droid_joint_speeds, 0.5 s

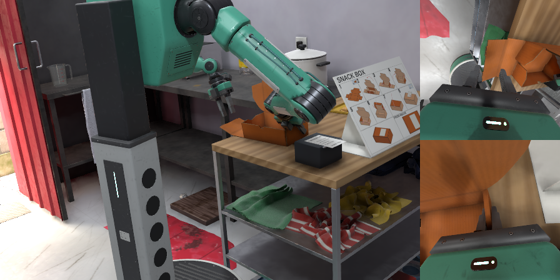R joints 4 52 -45 116 -4 -60 72, 497 -314 36, 69 -10 -72, -14 -99 0, 9. L joints 60 32 -89 97 76 -60 53, 518 41 74, -6 -38 -92, -15 -91 38, 46. Torso joints 765. Base. Camera -1125 -1146 629, 74 59 -32, 59 -80 -10

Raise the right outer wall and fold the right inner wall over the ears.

[-0.01, 0.00, 0.01, 0.01, 0.00, -0.01, 0.01, 0.96, -0.10, -0.14, -0.03, -0.18, -0.08, 0.08, -0.02, 0.58, 0.000, 0.000, 0.000, 0.000]
